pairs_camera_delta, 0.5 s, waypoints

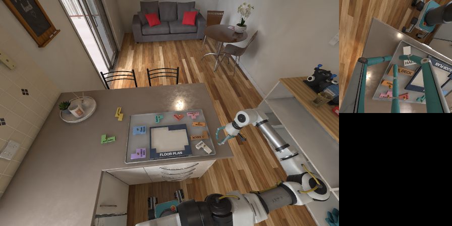R 356 194 913, -18 60 78, -98 -9 -16, 25, tips 0 -19 199, 16 9 200, -16 9 200. Base. Camera 960, -1 -60 -80

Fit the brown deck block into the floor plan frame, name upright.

position x=-62 y=-20 z=+46 rotation rx=-0.2 ry=-1.7 rz=-9.2 grip=-1 thumb thumb_x=+0 thumb_y=+0 thumb_z=+0 index index_x=+0 index_y=+0 index_z=+0 middle middle_x=+0 middle_y=+0 middle_z=+0 | base forward=+0 left=+0 turn_left=+0.0
